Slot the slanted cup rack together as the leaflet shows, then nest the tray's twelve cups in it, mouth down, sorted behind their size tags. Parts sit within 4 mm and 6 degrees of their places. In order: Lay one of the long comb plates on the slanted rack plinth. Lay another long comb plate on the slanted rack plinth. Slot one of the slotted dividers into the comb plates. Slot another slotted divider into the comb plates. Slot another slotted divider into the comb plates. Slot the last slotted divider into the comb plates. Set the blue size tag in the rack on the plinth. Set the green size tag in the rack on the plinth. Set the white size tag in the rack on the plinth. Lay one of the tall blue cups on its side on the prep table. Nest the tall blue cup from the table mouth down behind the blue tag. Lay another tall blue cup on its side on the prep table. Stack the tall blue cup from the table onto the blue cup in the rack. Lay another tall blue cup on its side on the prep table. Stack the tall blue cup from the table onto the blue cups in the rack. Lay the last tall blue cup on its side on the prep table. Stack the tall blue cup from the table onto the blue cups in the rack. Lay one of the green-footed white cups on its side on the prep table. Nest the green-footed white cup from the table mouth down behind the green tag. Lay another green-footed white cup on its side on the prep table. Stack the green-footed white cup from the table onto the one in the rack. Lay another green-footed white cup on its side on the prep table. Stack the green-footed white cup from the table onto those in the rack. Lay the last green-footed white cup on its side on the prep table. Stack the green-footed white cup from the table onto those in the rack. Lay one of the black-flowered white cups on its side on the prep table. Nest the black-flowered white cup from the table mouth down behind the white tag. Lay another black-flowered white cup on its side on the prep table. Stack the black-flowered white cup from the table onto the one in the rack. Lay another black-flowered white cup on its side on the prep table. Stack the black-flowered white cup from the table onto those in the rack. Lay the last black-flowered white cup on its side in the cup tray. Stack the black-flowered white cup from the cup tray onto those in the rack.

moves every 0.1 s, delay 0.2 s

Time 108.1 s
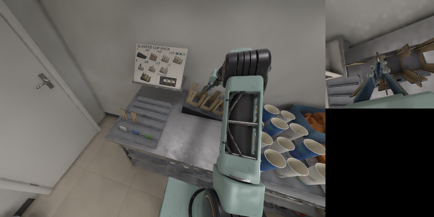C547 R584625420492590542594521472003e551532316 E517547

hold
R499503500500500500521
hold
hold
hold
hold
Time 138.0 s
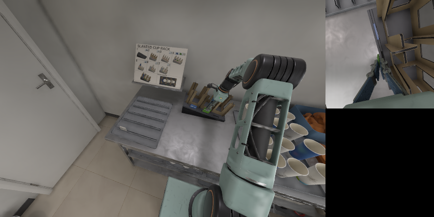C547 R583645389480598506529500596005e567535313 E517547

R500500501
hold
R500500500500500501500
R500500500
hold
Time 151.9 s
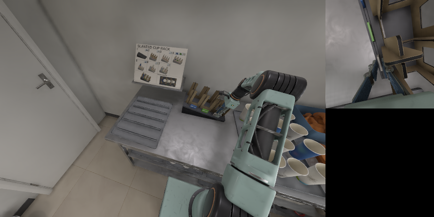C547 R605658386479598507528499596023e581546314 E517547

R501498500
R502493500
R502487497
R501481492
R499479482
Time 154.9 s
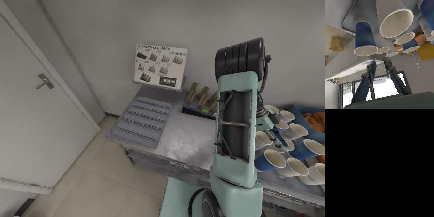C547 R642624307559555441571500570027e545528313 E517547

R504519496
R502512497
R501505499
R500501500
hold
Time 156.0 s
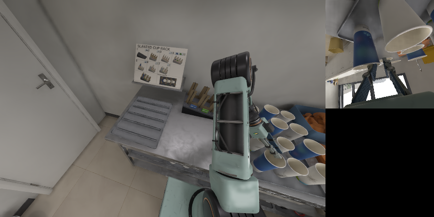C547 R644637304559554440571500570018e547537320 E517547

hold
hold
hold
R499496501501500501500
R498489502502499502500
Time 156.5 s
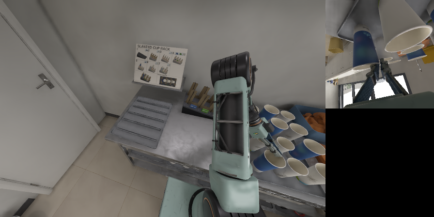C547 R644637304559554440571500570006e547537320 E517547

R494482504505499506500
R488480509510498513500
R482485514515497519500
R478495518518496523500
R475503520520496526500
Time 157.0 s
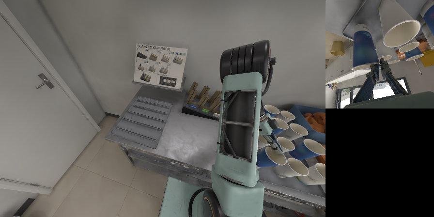C547 R642631307554565446570501572006e549525310 E517547

R475507522521496527500
R474512522521496527500
R474518522521495527500
R474527523522495527500
R475537523522496527500
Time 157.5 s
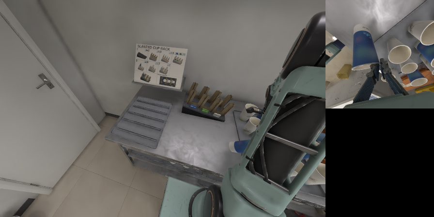C547 R628632317520596478563505578006e561511288 E517547

R476543522521496526500
R476545520520496525500e556531495
R480541516517497520500e551533495
R486536512513498513500e541531496
R492528507508499507500e528523498
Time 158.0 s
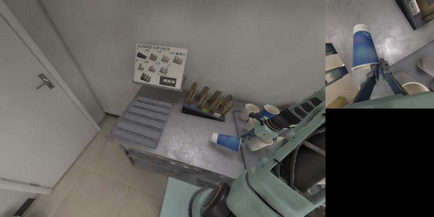C547 R615651328473595513554503584006e585519283 E517547

R497519503503500503500
R500510500
hold
hold
hold
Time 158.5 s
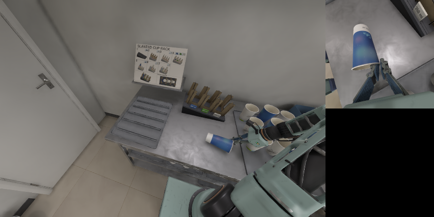C547 R611663332461589524552500585006e598530283 E517547

R500500500500500500540
R500500500500500500540
R500500500500500500540
R500500500500500500540
R500500500500500500540
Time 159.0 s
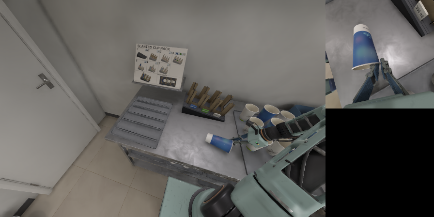C547 R611664332461589524552500585013e598530283 E517547

R500500500500500500540
R500500500500500500537
hold
hold
hold
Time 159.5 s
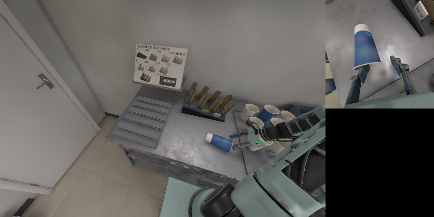C547 R611664332461589524552500585081e598530283 E517547

R502499499499500498500
R507497496497500494500
R511491491493500489500
R513483486488500482500
R507473486486500477500
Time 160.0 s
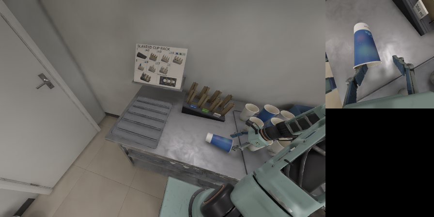C547 R613663331465591523552499585090e596528283 E517547

R495464487486500477500
R482466490486500479500
R471476497487500481500
R465491505488500482500
R464502511489500483500e442505527
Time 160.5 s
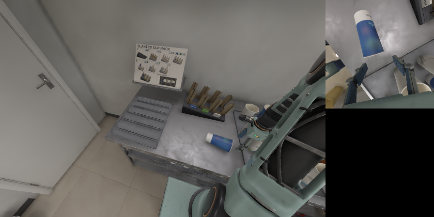C547 R613649324500600501552499585090e568512287 E517547

R464509516488500482500e442516535
R465512520486500479500e438527540
R464514522485500476500e430540544
R463515524484500474500e425553542
R464518523484500474500e428565538
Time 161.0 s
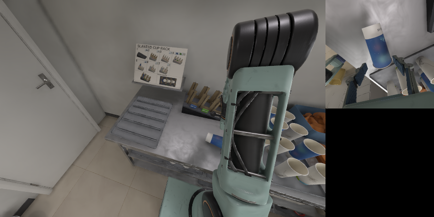C547 R594649330533592480552500585090e536516301 E517547

R469521519485500475500
R477525514487500478500
R485528509489499481500
R492525505491499485500
R496519503494500490500
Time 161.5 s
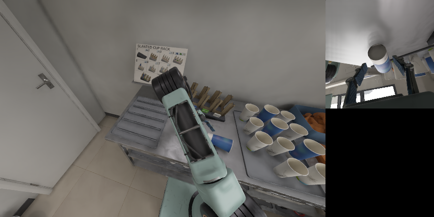C547 R576660341569559458552500585090e503551320 E517547

R498511501497500495500
hold
hold
R500500500500500500500
hold
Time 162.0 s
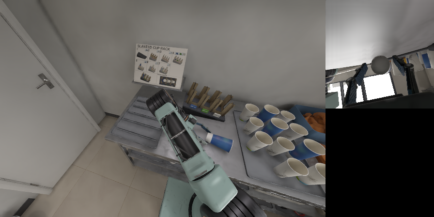C547 R574668342578542453552499585090e497571324 E517547

hold
R500500500500500500462
hold
hold
hold
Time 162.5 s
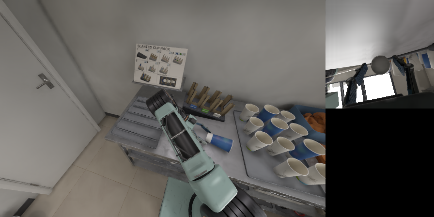C547 R574668342578542453552499585089e497571324 E517547

hold
hold
hold
hold
R500496501501500501500
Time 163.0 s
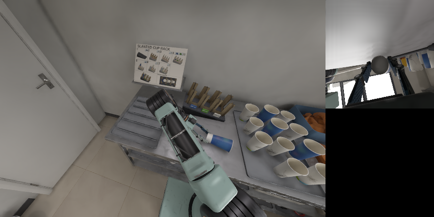C547 R574668342578541453552499585056e497571324 E517547

R500487503502501501500
R501474510507505503500
R502460519513509506500
R503451527518513509500
R503447532521515511500e530449490
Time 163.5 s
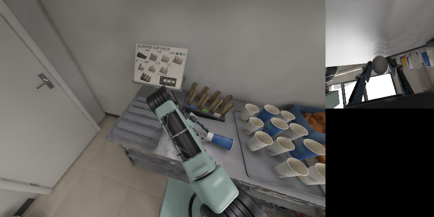C547 R574663344576545453555497584053e499565323 E517547

R502447535522516511500
R503446536523517511500
R503446536523517512500
R504446537523516512500
R503446537523516511500
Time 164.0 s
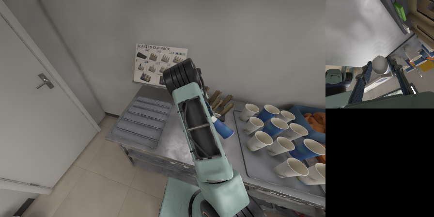C547 R575635362551576459577481561053e515538317 E517547

R502447536523517511500
R503447536524517512500
R503446537524516512500e521484487
R503447537524516511500
R502452537523516511500
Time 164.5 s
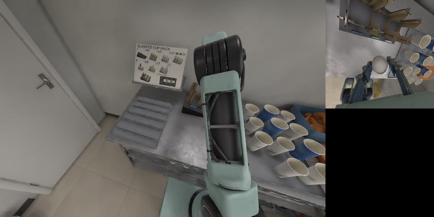C547 R576605381522596486595482524053e531524309 E517547

R503460538524517512500
R504472539525517512500
R503484539525517512500
R502496536523516511500
R502504530519513509500
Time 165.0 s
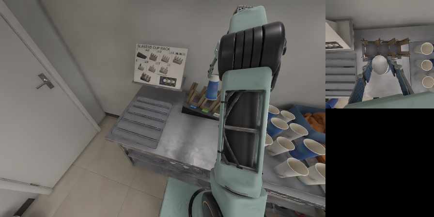C547 R578581402502597526599501489053e540518304 E517547

R502507520513508506500
R501506510507504503500
R500504503503502501500
hold
R499501500
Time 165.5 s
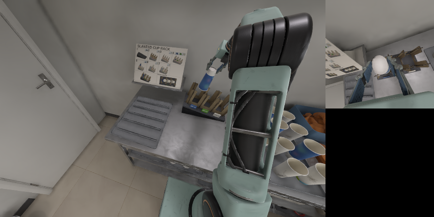C547 R579581415497585553594521472053e542516300 E517547

hold
R499503500
R499505500500500501500
R498513500501499503500
R496523500501499503500
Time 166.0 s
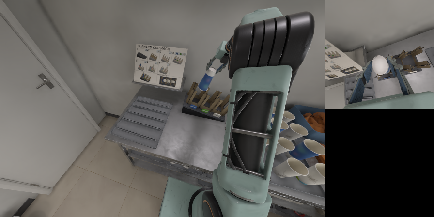C547 R579582415497585553594521472053e541515300 E517547

R493533501e498504506
R491540503500500501500e496507509
R491543503
R492541502
R493534502
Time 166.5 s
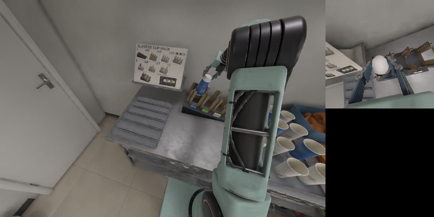C547 R576595416493584554593525473053e542517302 E517547

R494528501
R495523501
R496519501
R497516501
R498511500
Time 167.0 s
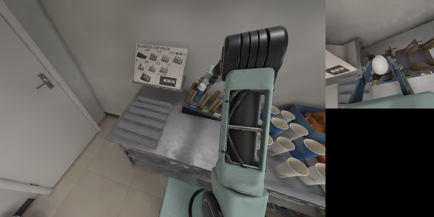C547 R572613417493584554593525473053e542520306 E517547

R499506500
R499502500
hold
hold
R499501500500500500531
